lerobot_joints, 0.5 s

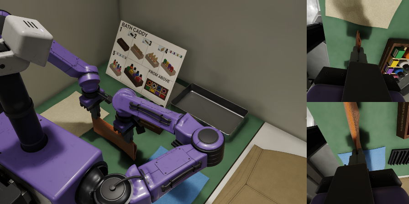R joints 94 32 84 119 -57 -102 36, 377 -41 130, 0 0 -100, 99 -13 0, 5. L joints 148 17 26 124 124 48 -58, 403 148 132, 0 0 -100, 99 -13 0, 5. Torso joints 719. Base. Camera -187 -530 1062, 59 39 -70, 55 -84 0
{"right_j1.pos": 94.1, "right_j2.pos": 31.5, "right_j3.pos": 83.5, "right_j4.pos": 119.1, "right_j5.pos": -57.4, "right_j6.pos": -101.8, "right_j7.pos": 36.4, "right_grip.pos": 5, "left_j1.pos": 148.4, "left_j2.pos": 17.1, "left_j3.pos": 26.0, "left_j4.pos": 124.1, "left_j5.pos": 123.6, "left_j6.pos": 47.6, "left_j7.pos": -58.5, "left_grip.pos": 5, "t1.pos": 718.8, "forward.pos": 0.0, "left.pos": 0.0, "turn_left.pos": 0.0}

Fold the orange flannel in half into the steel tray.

{"right_j1.pos": 101.6, "right_j2.pos": 31.6, "right_j3.pos": 87.0, "right_j4.pos": 118.3, "right_j5.pos": -45.7, "right_j6.pos": -106.8, "right_j7.pos": 37.8, "right_grip.pos": 5, "left_j1.pos": 156.0, "left_j2.pos": 21.1, "left_j3.pos": 28.7, "left_j4.pos": 123.3, "left_j5.pos": 125.5, "left_j6.pos": 59.4, "left_j7.pos": -65.7, "left_grip.pos": 5, "t1.pos": 720.6, "forward.pos": -0.2, "left.pos": 0.0, "turn_left.pos": 0.0}
